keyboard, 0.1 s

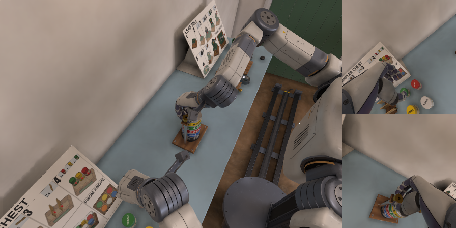R 36 595 442, 0 100 -1, -76 1 65, 19, tips 16 30 124, 22 64 125, 4 65 125, -12 59 121, -28 61 109. L -104 590 176, 0 100 0, 84 0 -54, 41, tips 15 -19 124, 21 -74 125, 4 -75 125, -13 -75 122, -28 -77 110. Base. Camera 1657, -3 79 61, 100 3 0

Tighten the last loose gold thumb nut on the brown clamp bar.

R> a1 w1 e13 x15 thumb 1 -2 1 index 0 1 0 middle 0 2 0 L> x1
